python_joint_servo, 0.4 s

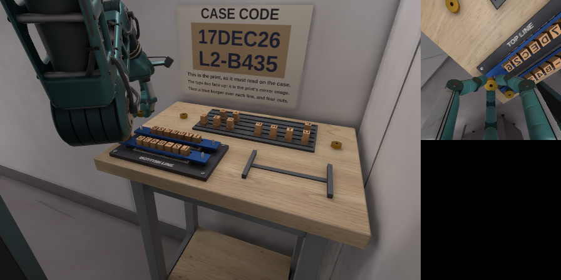R joints -76 6 113 -10 -79 -167, 191 371 85, 1 1 -100, -48 -88 -1, 20, tips 0 -17 152, 16 9 152, -17 10 152. Torso joints 770. Base. Camera 114 -286 354, 34 80 -50, 92 -40 -1
arm.servo_j([-1.331, 0.106, 1.968, -0.176, -1.384, -2.912])
arm.gripper.move(0.020)
arm.move_thumb(0.000, -0.017, 0.152)
arm.move_index(0.016, 0.009, 0.152)
arm.move_middle(-0.017, 0.010, 0.152)
torso.move(0.770)
base.move(0.000, 0.000, 0.000)

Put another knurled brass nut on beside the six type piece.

arm.servo_j([-1.329, 0.083, 2.003, -0.143, -1.397, -2.944])
arm.gripper.move(0.005)
arm.move_thumb(0.000, -0.011, 0.149)
arm.move_index(0.009, 0.007, 0.149)
arm.move_middle(-0.008, 0.006, 0.148)
